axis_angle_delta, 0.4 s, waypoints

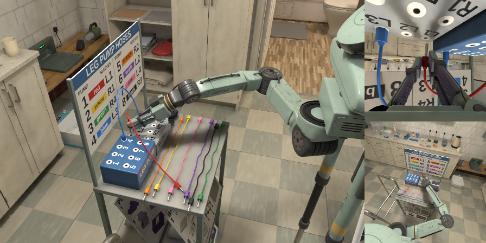R 862 -48 119, 82 30 -49, -35 94 -1, 14. Camera 479 859 858, 17 -78 -60, -98 -20 -1

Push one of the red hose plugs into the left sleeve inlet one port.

position: -0.1 0.0 -1.5; rotation: -0.97 -0.24 0.02 4.2; gripper: 0.6
